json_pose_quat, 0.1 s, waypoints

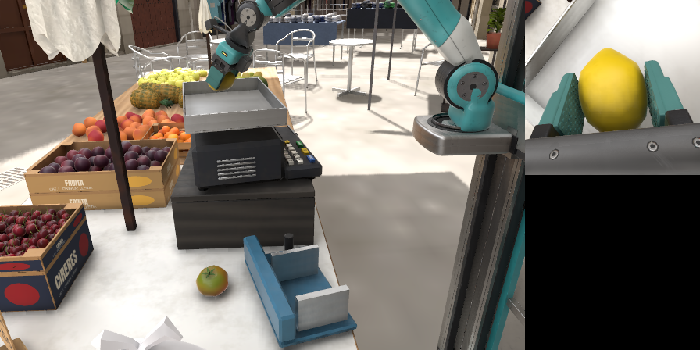R 797 -252 445, 49 -27 -83, -48 -88 0, 57. Camera 705 814 653, -1 -91 -42, -100 2 -3
{"arm": {"position": [0.797, -0.252, 0.445], "rotation": [0.071, 0.927, -0.237, 0.281], "gripper": 0.057}}

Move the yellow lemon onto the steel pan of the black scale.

{"arm": {"position": [0.799, -0.272, 0.424], "rotation": [0.070, 0.928, -0.231, 0.284], "gripper": 0.054}}
